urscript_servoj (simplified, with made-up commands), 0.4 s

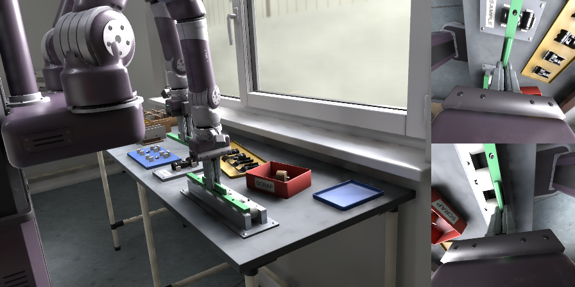R joints -29 27 59 86 0 7 -61, 324 -43 76, 0 0 -100, -100 -1 0, 7. L joints 3 29 32 110 -1 9 -91, 367 203 146, 0 0 -100, 100 1 0, 7. Torso joints 775. Base. Camera -75 -867 434, 44 86 -27, 87 -47 -10
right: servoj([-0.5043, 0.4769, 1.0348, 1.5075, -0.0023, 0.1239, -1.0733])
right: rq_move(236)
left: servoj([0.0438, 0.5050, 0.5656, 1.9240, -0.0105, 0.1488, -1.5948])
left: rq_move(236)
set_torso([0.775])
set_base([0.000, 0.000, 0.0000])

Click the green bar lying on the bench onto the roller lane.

right: servoj([-0.5012, 0.5333, 1.0396, 1.4653, 0.0000, 0.1052, -1.0789])
right: rq_move(255)
left: servoj([0.0433, 0.5088, 0.5633, 1.9189, -0.0107, 0.1541, -1.5942])
left: rq_move(254)
